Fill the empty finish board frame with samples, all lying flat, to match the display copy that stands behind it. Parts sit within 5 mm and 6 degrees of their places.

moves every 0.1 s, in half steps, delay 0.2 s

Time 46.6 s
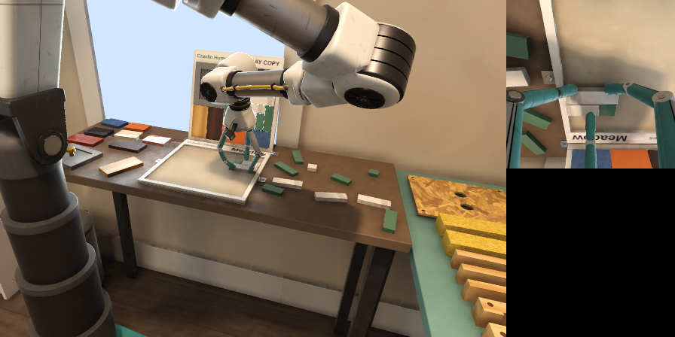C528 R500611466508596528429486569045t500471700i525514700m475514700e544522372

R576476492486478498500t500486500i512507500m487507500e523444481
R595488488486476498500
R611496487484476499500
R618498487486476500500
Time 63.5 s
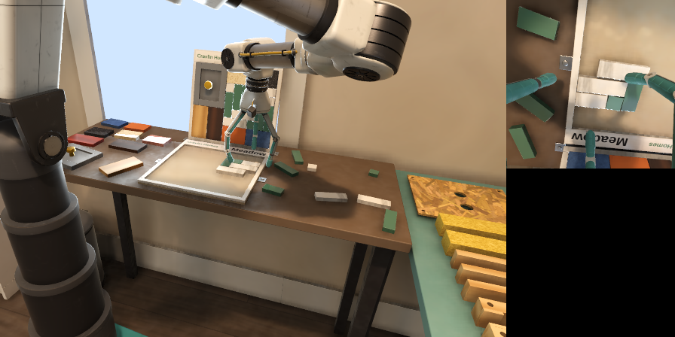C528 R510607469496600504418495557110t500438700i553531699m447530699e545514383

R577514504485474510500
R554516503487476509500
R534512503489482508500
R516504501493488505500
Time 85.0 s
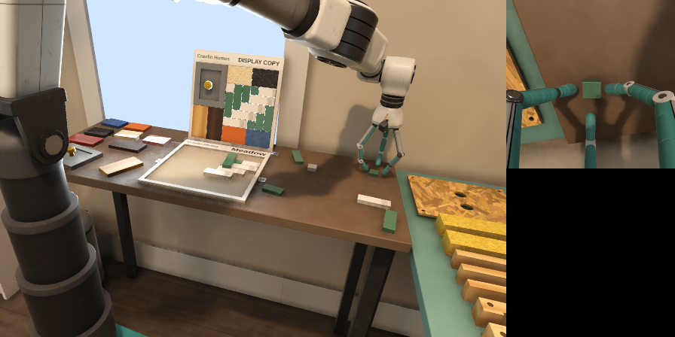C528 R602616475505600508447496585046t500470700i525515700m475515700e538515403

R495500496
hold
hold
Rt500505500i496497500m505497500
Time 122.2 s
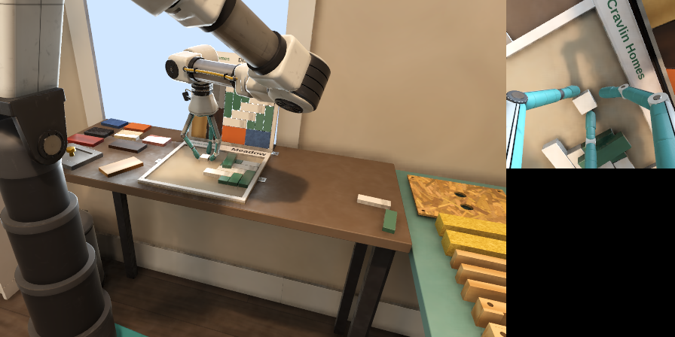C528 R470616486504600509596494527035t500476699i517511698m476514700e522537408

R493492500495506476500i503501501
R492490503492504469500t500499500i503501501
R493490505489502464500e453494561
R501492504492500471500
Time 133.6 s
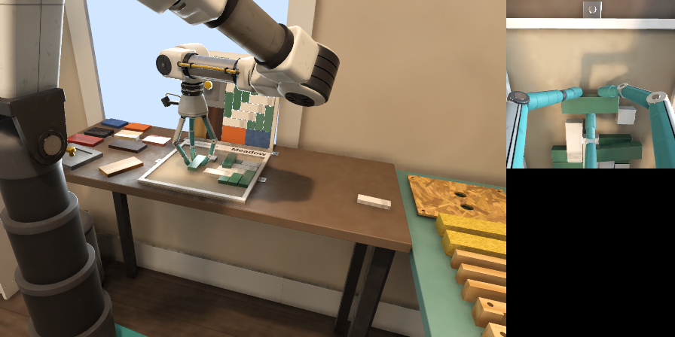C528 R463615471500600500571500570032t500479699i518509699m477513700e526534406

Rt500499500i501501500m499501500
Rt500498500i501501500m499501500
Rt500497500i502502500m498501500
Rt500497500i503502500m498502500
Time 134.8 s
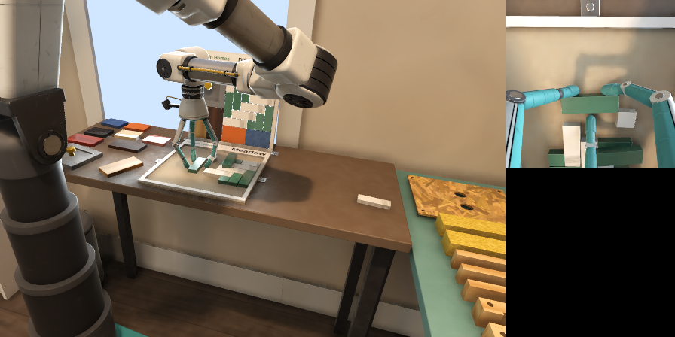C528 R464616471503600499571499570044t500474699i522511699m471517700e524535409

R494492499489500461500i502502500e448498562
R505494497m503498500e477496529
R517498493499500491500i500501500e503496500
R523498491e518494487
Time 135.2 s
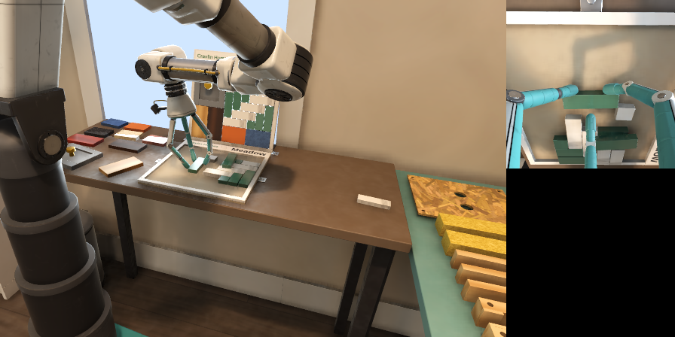C528 R464615471527596492569487571044t500472699i525513699m474515700e515535419

R523500491
R517500493
R511498495
R503498498
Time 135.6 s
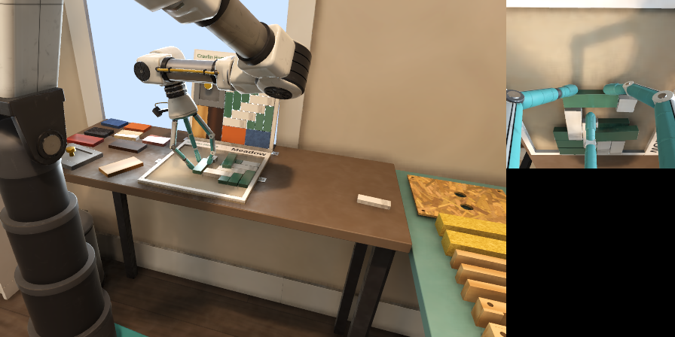C528 R468615470528596492569485571044t500472699i524514699m475514700e518534417

hold
hold
R496490501
R494482499
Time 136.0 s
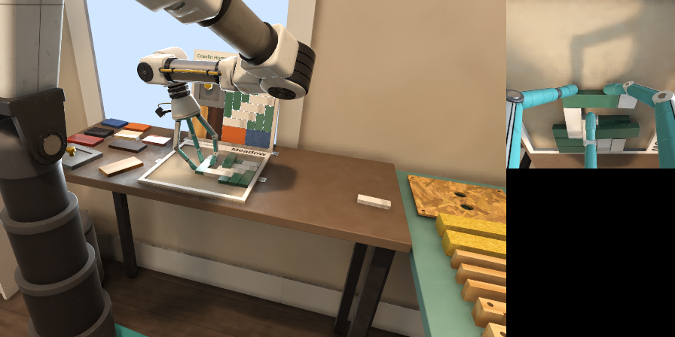C528 R469615469528596492569485571044t500472699i524514699m475514700e518534417

R499470498500496500500
R508464494498492501500t500497500i503502500m497502500
R529462489496482505500t500495500i504503500m496502500
R550466481493474507500
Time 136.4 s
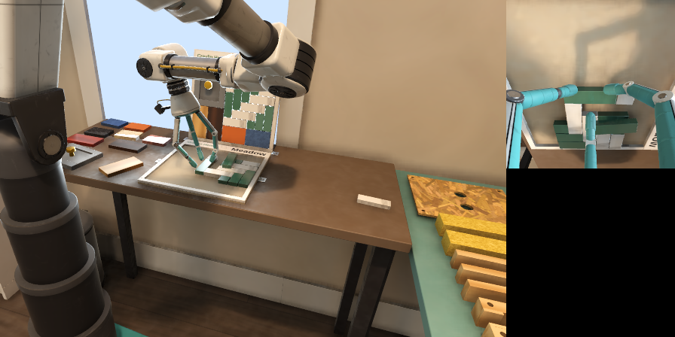C528 R470611469528596493568486572045t500471699i525514699m475514700e519532417

R577476474491466509500
R598488464493464510500e578450424
R614494460493462510500
R622496457493462510500
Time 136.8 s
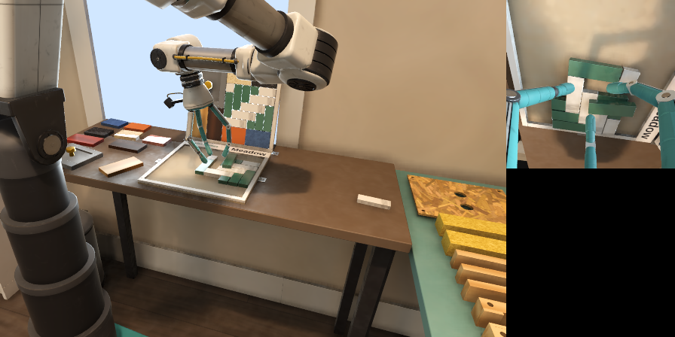C528 R482607465524597493553492584053t500467699i528517699m472516700e530525408

R625496457493460510500
R626498456494462509500
R626498456494462509500
R626498456494460509500e541444402
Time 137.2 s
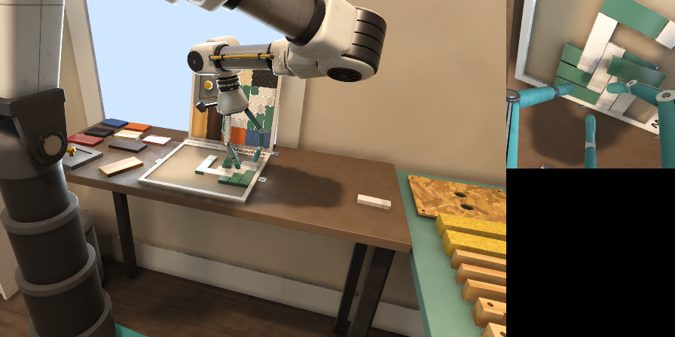C528 R505607458519598495531499595053t500467699i528517699m472516700e543516389

R626498456496460508500e532444408
R626498456496460508500
R626498456496460508500
R626498456496460508500
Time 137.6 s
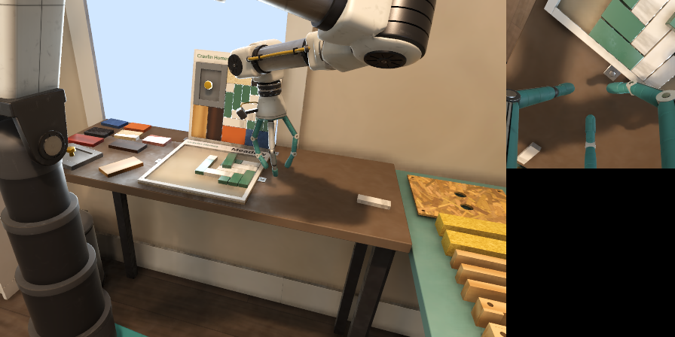C528 R528607450515599496507503600053t500467699i528517699m472516700e549506372

R625498458499460508500
R625498458499460508500
R626498456499460508500
R625498458499460508500
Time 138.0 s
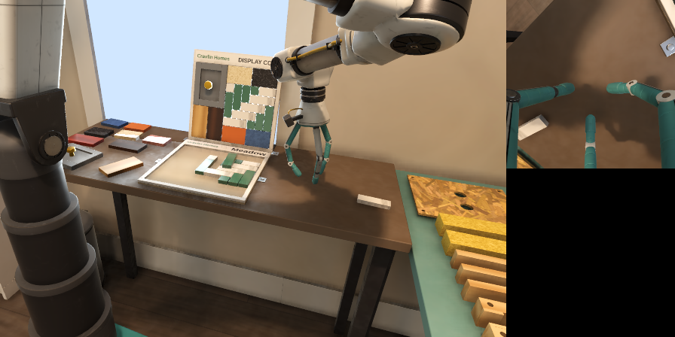C528 R551607442510600497482504598053t500467699i528517699m472516700e551500359

R620498458500460507500
R612500461500460507500
R598508465499460506500
R579516473501462504500e500500507
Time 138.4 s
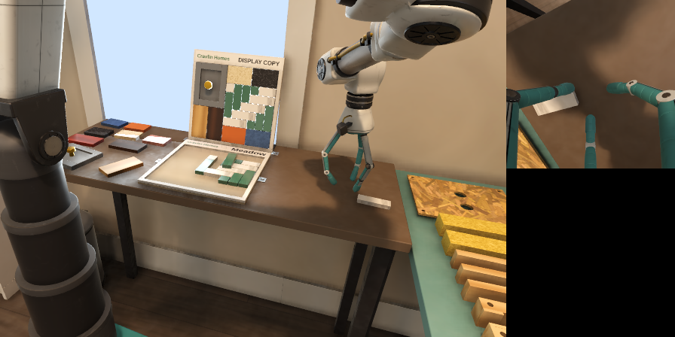C528 R573608435504600499458503591053t500467699i528517699m472516700e551497354

R555518480501466504500e500502514
R535512487501472504500
R517506493501482502500
hold
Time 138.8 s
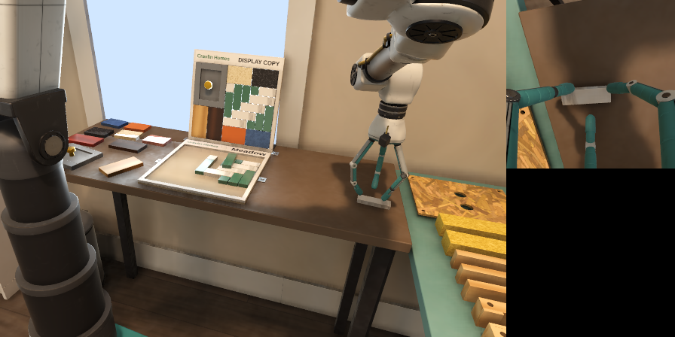C528 R585611431501600500439501579053t500467699i528517699m472516700e551497355

hold
R496496498500500500500
hold
hold
R496508498
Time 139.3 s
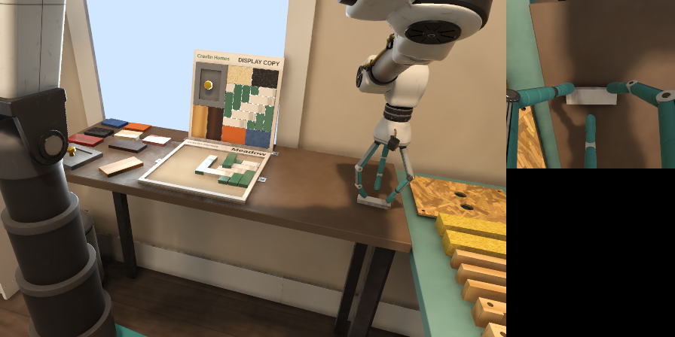C528 R586611430500600500436500577053t500467699i528517699m472516700e551497355

R496520498
R495528496
R496524498
R496518498
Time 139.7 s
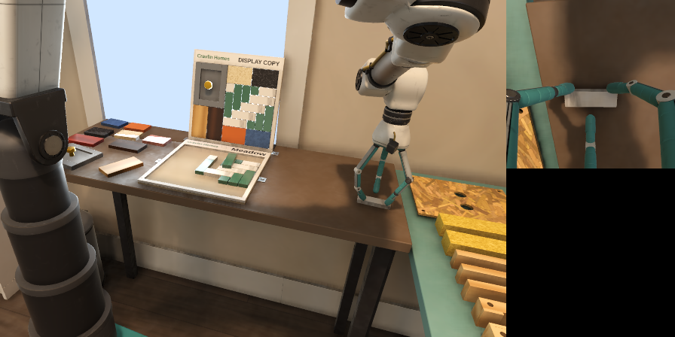C528 R586615430500600500436500577053t500467699i528517699m472516700e551498356

R496510498
R497504500
hold
hold
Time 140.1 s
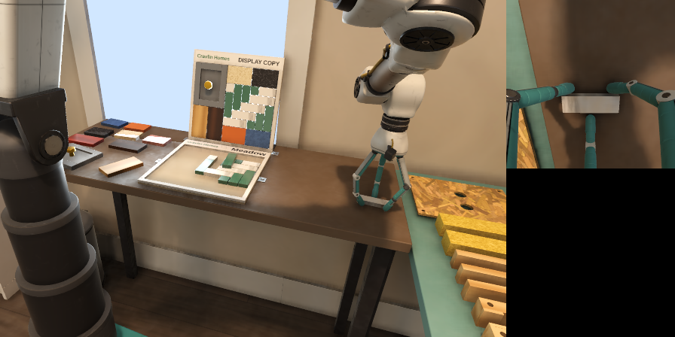C528 R586618430500600500436500577053t500467699i528517699m472516700e551499357

Rt500502500i498499500m503499500
Rt500508500i493496500m508496500
Rt500511500i490494500m511494500
Rt500506500i495497500m501499500
Rt500502499i497498499m505497498
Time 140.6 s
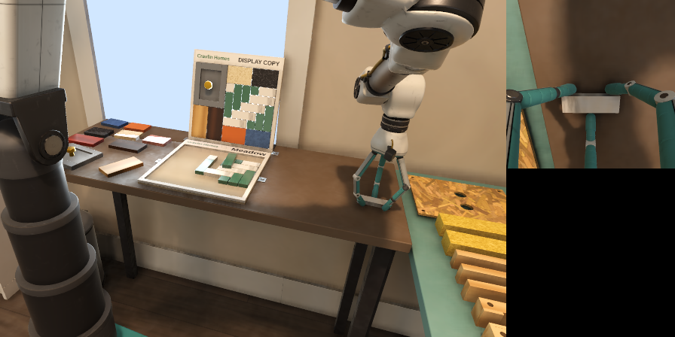C528 R586618430500600500436500577039t500474699i523513699m478513700e551499357

hold
R496496498t500504499i495498499m508495498
R496488498m506496499
R496480498
R493468500m507496499
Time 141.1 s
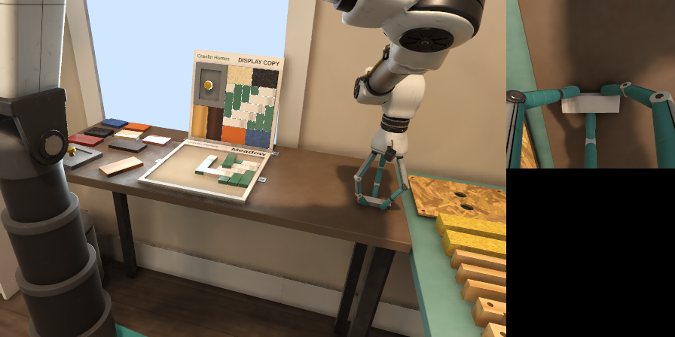C528 R586618430500600500436500577035t500476699i521511699m479512699e551499357

R486464500t500502500
R468464503
R449470504
R421480510500498500500
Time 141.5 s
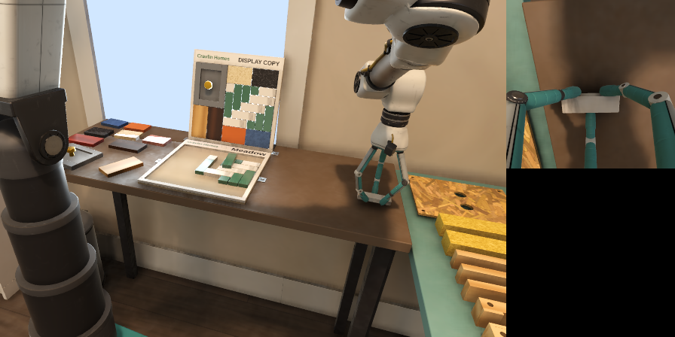C528 R585613431500600500436500577034t500477699i520510699m478513700e551497354

R399490513
R384496514
R378496516500498500500i496501500
R374496516
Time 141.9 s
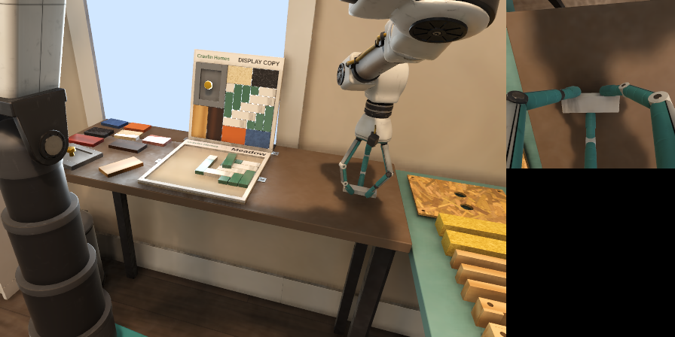C528 R570610433501600500435500576034t500477699i520510699m478513700e551496352

R372498518501496502500e500508514
R372498518e501510522
R374496516
R374496516498498501500
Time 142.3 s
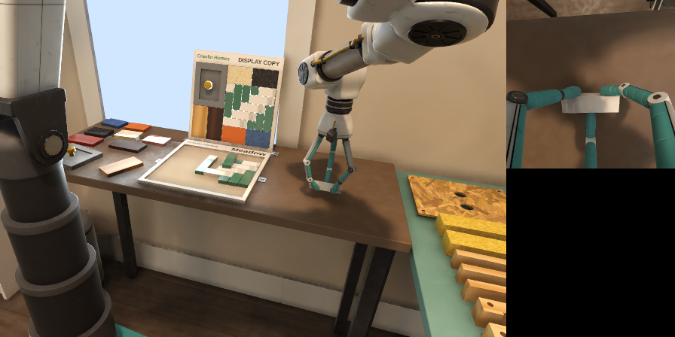C528 R548610436501600500434500575034t500477699i520511699m478513700e551498354

R373498515
R372498518500496500500
R372498518
R374498516e492530555
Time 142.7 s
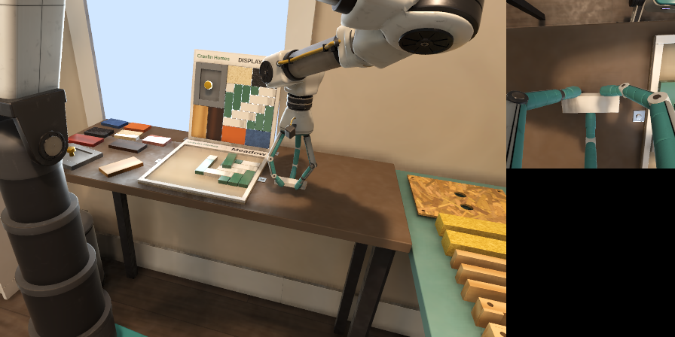C528 R525610439500600500433501575034t500477699i520511699m478513700e551502360

R374496516501498502500
R374496516
R374498516
R378498516500498500500
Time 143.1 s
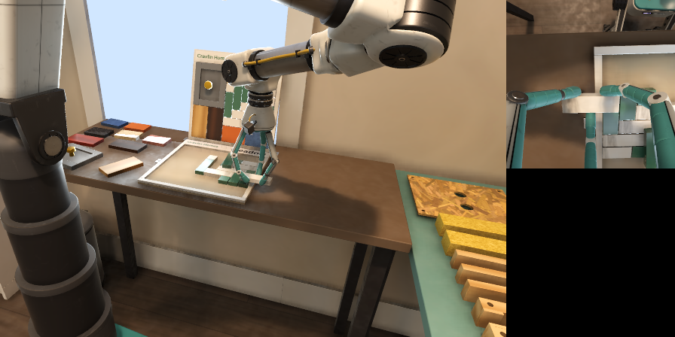C528 R503610442500600500432500574034t500477699i520511699m478513700e549509371

R386498516
R402498511500496500500
R420498508t500501500i496501499m507495498e477526551
R443500506e482516537
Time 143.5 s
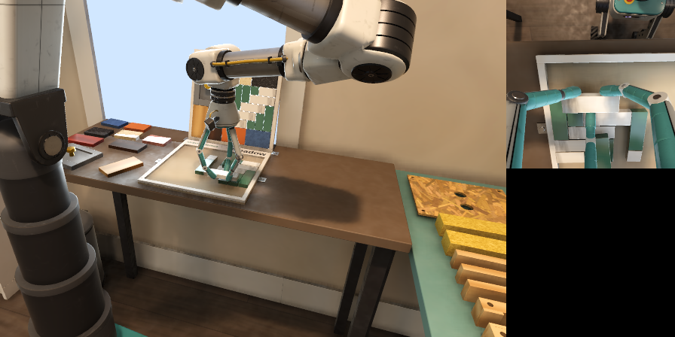C528 R481610446500600500431500573034t500477699i520511699m478513700e543518385

R461504504
R478504501t500502499i497499499m507496498
hold
hold
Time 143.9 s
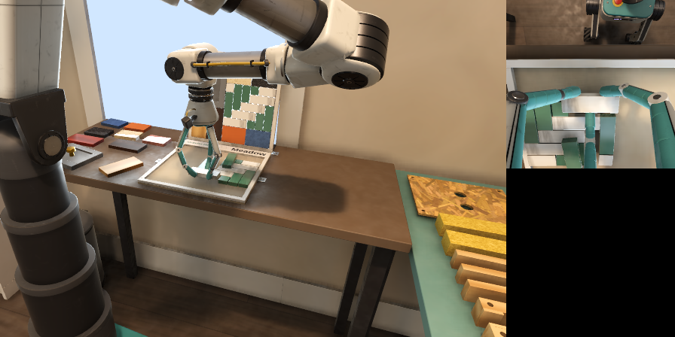C528 R471611447500600500431500572034t500477699i519511699m478512700e540521391

hold
R497502500
R496508501
R496516501500498500500
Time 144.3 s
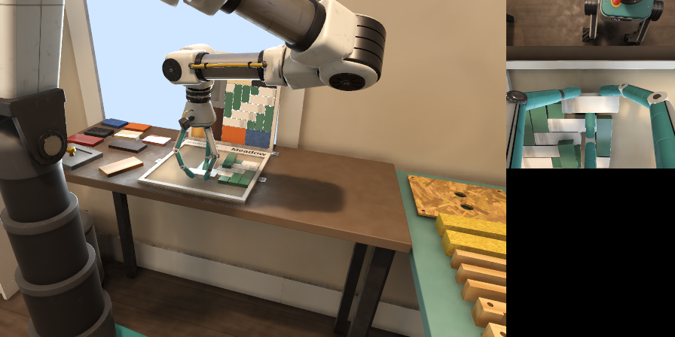C528 R471611447500600500431500572034t500477699i520510699m478512700e540521391

R497520500
R502520499
R503516498i497500499m505497498
Rt500501500i499500500m502499500
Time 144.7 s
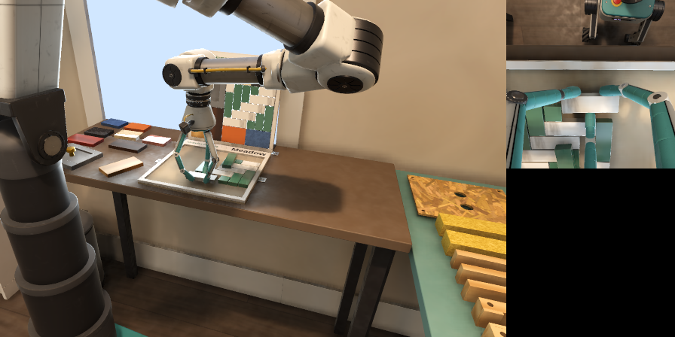C528 R471615447500600500430500571034t500477699i520510699m478512700e540523391

R500502497t500499500i501500500m499500500
Rt500498500i501501500m499501500
Rt500498500i502501500m498501500
Rt500497500i502502500m498501500
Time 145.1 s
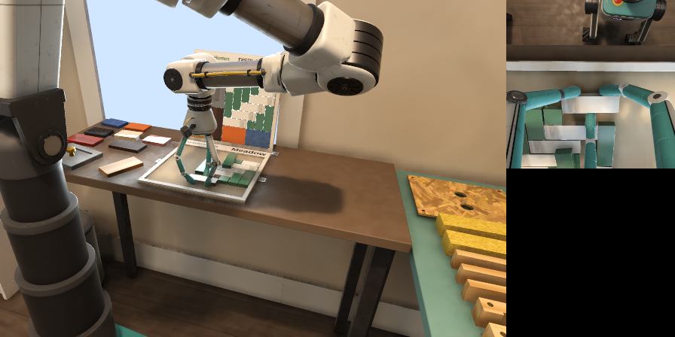C528 R471616447500600500430500571037t500475699i521510699m477513700e540523390

Ri502502500m497501500
Rt500499500
R499498498502500499500m497501500
R497494495517500496500
R496492491530502491500
R495490486541500488500i502501500m501500500
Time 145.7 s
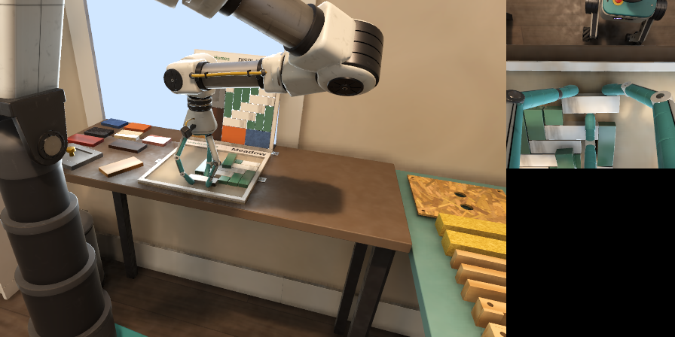C528 R472616447501600503430499571043t500473699i523512699m473514700e540523389

R495490489543500489500t500499500
R496494501531500492500i501501500
R501496512m501500500
R504498522t500499501i500501501
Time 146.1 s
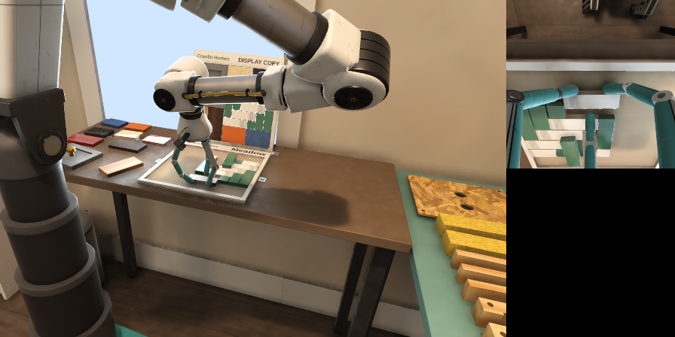C528 R472615447507596526430487570044t500473699i525513699m474514700e541527380

R503498525i500501501
R502500520i500501500
R503500515
R501498509
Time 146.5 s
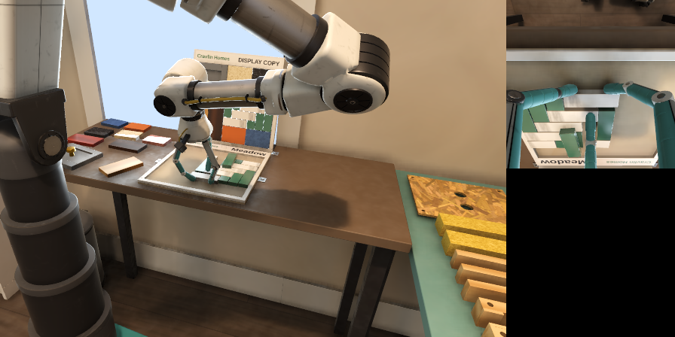C528 R473615451508596528430485570045t500471700i525514700m475515700e540527381

hold
hold
hold
R498490497t500501499
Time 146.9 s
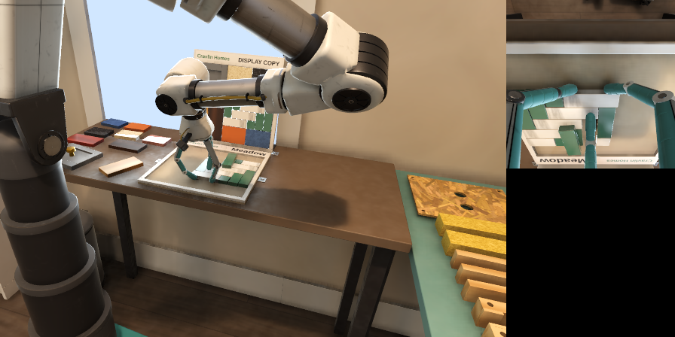C528 R473615452508596528430485570045t500471700i525514700m475515700e540527382

R498482497
R496472498
R497464500497500500500t500497500i502501500m498501500e511478505
R498456504496500501500t500491501i507504500m493504500e511470509
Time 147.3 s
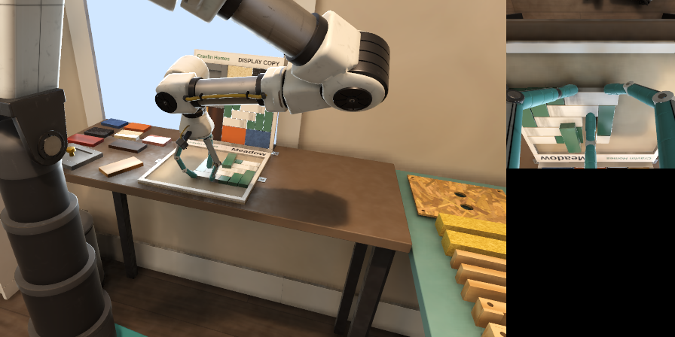C528 R473612452508596528430485570044t500472699i525514699m475515700e541526381

R500450510494500502500t500486501i512507500m489507500
R502452516491500501500t500483500i515509500m486508500
R502458520490500503500t500483500i515509500m485509500
R502474523490500503500t500483500i515509500m485509500
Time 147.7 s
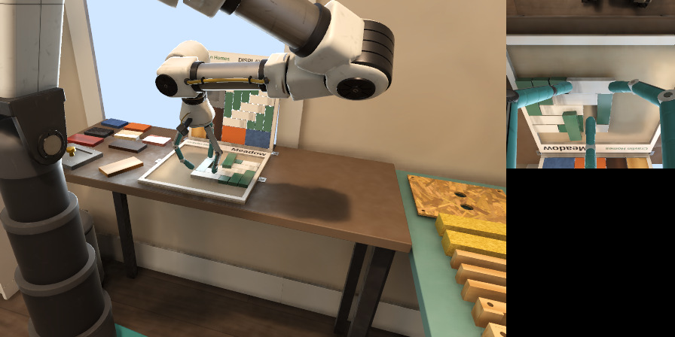C528 R474604453507597525430487570071t500458700i536521700m464521700e542521384

R503488525491500501500t500486500i512507500m487507500
R504498522491500501500
R505498524491500501500
R503500525490500503500
